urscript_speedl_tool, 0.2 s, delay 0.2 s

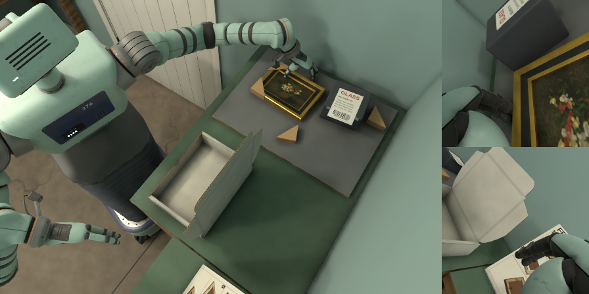R -325 749 132, 34 94 -3, 94 -34 -9, 81, tips 13 -10 103, 18 89 104, 3 90 105. L 224 897 696, -5 100 1, -99 -5 15, 75, tips 13 4 104, 18 -84 106, 3 -83 105. Base. Camera 925, -5 90 43, 100 5 0

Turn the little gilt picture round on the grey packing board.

speedl(in_tool([0.000, 0.000, 0.000, 0.00, 0.00, 0.00]), a=5) # right
rq_move(0) # right
set_thumb([0.000, 0.000, 0.000]) # right
set_index([0.000, 0.000, 0.000]) # right
set_middle([0.000, 0.000, 0.000]) # right
speedl(in_tool([0.078, 0.010, 0.000, 0.03, -0.03, 0.88]), a=5) # left
rq_move(17) # left
set_thumb([0.000, 0.000, 0.000]) # left
set_index([0.000, 0.000, 0.000]) # left
set_middle([0.000, 0.000, 0.000]) # left
set_base([0.000, 0.000, 0.00])
